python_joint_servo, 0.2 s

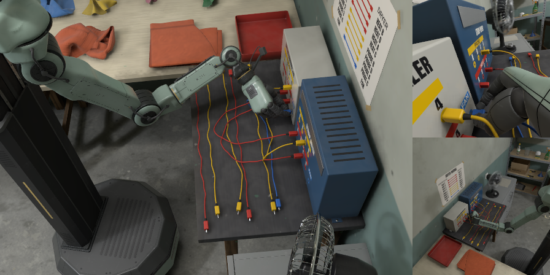R joints -35 29 80 -54 -86 126, 736 231 50, 73 11 -68, 15 -99 0, 0, tips 18 45 148, 22 71 150, 8 54 76, -14 52 68. Torso joints 592. Base. Camera 714 -761 1222, -16 58 -80, 98 17 -7
arm.servo_j([-0.618, 0.499, 1.395, -0.935, -1.506, 2.193])
arm.gripper.move(0.000)
arm.move_thumb(0.018, 0.045, 0.148)
arm.move_index(0.022, 0.071, 0.150)
arm.move_middle(0.008, 0.054, 0.076)
arm.move_ring(-0.014, 0.052, 0.068)
torso.move(0.592)
base.move(0.000, 0.000, 0.000)

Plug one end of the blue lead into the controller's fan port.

arm.servo_j([-0.616, 0.508, 1.374, -0.930, -1.491, 2.199])
arm.move_thumb(0.023, 0.071, 0.137)
arm.move_index(0.026, 0.043, 0.138)
arm.move_ring(-0.014, 0.051, 0.067)
